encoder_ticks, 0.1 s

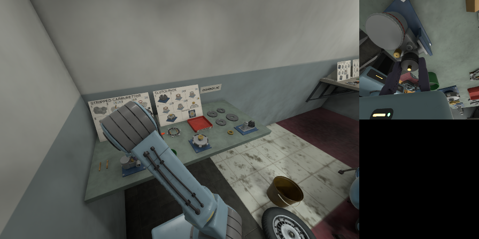R joints -44 36 -29 101 8 56 99, 528 212 901, 0 0 -100, 94 -33 0, 36. Torso joints 466. Camera 21 151 1468, 74 -31 -60, -38 -92 0
1542,2462,1721,3201,2137,2682,3179,36,466

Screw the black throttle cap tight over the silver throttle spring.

1480,2476,1626,3220,2205,2698,3420,27,466
